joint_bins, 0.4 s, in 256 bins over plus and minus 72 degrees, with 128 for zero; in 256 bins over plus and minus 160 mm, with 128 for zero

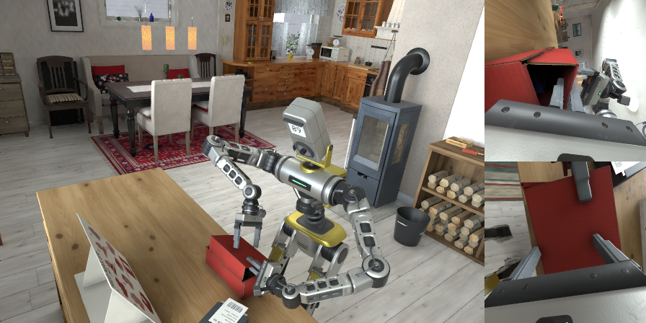R joints 111 28 -114 126 -111 53 17, 390 -11 946, 37 32 -87, 93 -6 37, 102. L joints 58 49 -80 86 -10 56 -39, 451 70 946, -5 -100 -1, -36 1 93, 8. Torso joints 386. Base. Camera 1201 771 1795, -64 -66 -40, -74 67 6

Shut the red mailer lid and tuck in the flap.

127 128 128 128 127 128 129 235 127 130 129 126 128 132 127 54 128 128 128 128
